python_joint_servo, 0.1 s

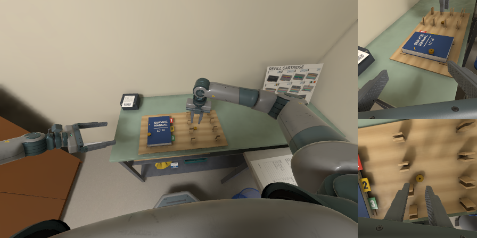R joints 62 37 -77 105 -113 91 85, 566 -177 107, 0 0 -100, -33 -94 0, 34. L joints 81 79 -119 112 -18 19 -103, 513 310 166, 40 -75 -53, -88 -47 0, 128. Torso joints 820. Base. Head -8 53. Camera 128 -9 737, 59 -8 -80, -14 -99 0
right.servo_j([1.089, 0.643, -1.352, 1.828, -1.964, 1.588, 1.476])
right.gripper.move(0.034)
left.servo_j([1.413, 1.373, -2.084, 1.962, -0.313, 0.324, -1.798])
left.gripper.move(0.128)
torso.move(0.820)
base.move(0.000, 0.000, 0.000)
head.move(-0.139, 0.923)

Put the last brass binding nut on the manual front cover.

right.servo_j([1.038, 0.645, -1.378, 1.776, -2.015, 1.522, 1.406])
left.servo_j([1.412, 1.373, -2.083, 1.961, -0.312, 0.324, -1.798])
